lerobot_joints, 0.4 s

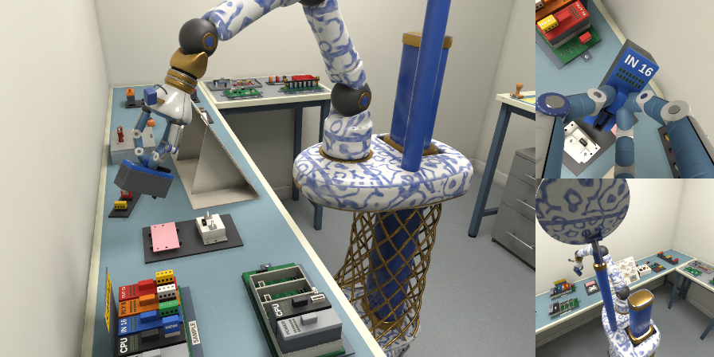R joints -19 24 6 88 -4 35 90, 627 244 248, 49 21 -85, 44 -90 3, 5, tips 0 -18 145, 3 4 144, -7 4 143. Torso joints 581. Base. Camera 630 1015 578, -27 -85 -45, -95 30 0
{"j1.pos": -18.9, "j2.pos": 24.4, "j3.pos": 5.8, "j4.pos": 88.4, "j5.pos": -4.4, "j6.pos": 35.3, "j7.pos": 89.8, "grip.pos": 3, "thumb_x.pos": 0.0, "thumb_y.pos": -17.8, "thumb_z.pos": 145.0, "index_x.pos": 3.1, "index_y.pos": 4.0, "index_z.pos": 144.5, "middle_x.pos": -6.7, "middle_y.pos": 4.1, "middle_z.pos": 142.8, "t1.pos": 581.4, "forward.pos": 0.0, "left.pos": 0.0, "turn_left.pos": 0.0}

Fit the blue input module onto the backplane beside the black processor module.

{"j1.pos": -18.8, "j2.pos": 24.2, "j3.pos": 5.8, "j4.pos": 88.6, "j5.pos": -4.3, "j6.pos": 35.3, "j7.pos": 89.7, "grip.pos": 17, "thumb_x.pos": 0.0, "thumb_y.pos": 7.6, "thumb_z.pos": 129.9, "index_x.pos": -25.5, "index_y.pos": -15.1, "index_z.pos": 115.3, "middle_x.pos": 19.9, "middle_y.pos": -10.9, "middle_z.pos": 118.9, "t1.pos": 581.4, "forward.pos": -0.6, "left.pos": 15.5, "turn_left.pos": 0.0}
